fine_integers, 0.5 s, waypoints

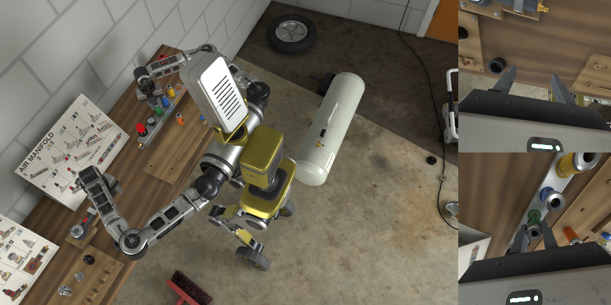R 529 -107 903, 0 0 -100, -73 -69 0, 27. L 399 375 957, 0 0 -100, 0 -100 0, 70. Base. Camera -395 591 2234, 32 -40 -86, -88 -46 -12
52949,-10685,90304,-28829,12446,-21,2735,39923,37493,95720,-31405,8,-18,6963,0,0,0

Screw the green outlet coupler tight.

53032,-10759,90389,-16936,26442,-39,24,39914,37416,95749,-31407,5,-19,6964,36,-6,-3
